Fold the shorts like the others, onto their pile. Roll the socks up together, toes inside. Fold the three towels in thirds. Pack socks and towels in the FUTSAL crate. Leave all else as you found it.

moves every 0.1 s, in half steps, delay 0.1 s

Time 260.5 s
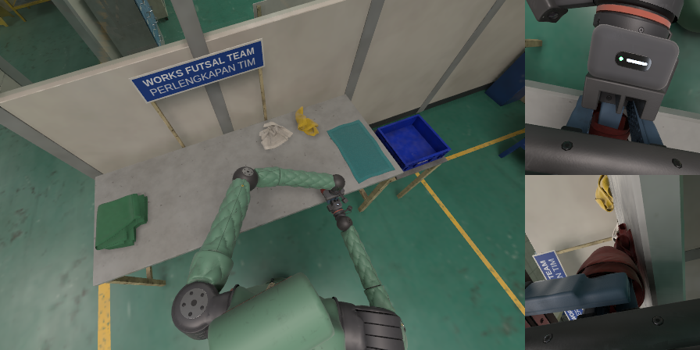C562 R571831393468502595498600498008e613811218 L576835377503599490405500469036e459730366

hold
L498500497
hold
hold
L499498498500500500488
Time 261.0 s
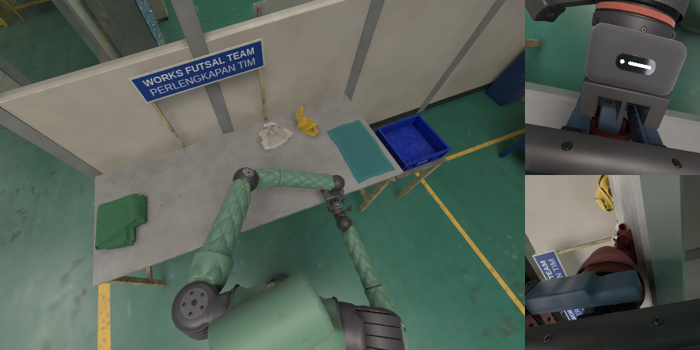C562 R571831393468502595498600498008e613811218 L576836377503599490405500469036e459730366

L498498501
hold
L497496502
L497496502
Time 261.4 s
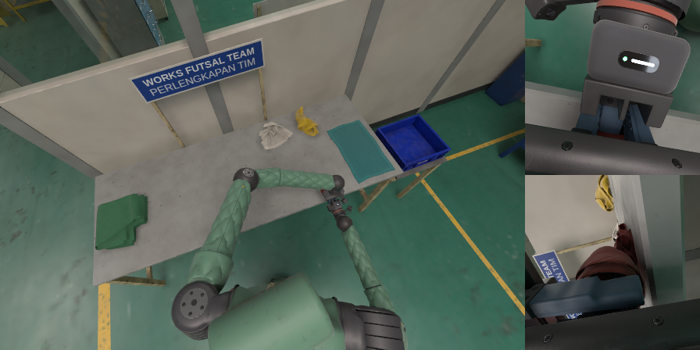C562 R571831393468502595498600498008e613811218 L576836378503599490405500469024e460730366

L495496504
L494496505
L493496508
L495496509
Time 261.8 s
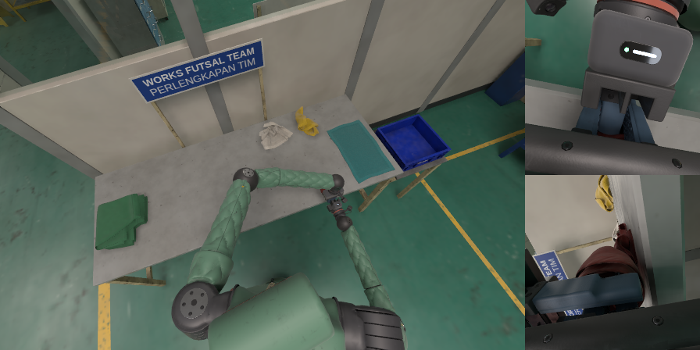C562 R571831393468502595498600498008e613811218 L576836379503599490405500469024e459730366

L495498509
L495498509
L493496511
L493496511
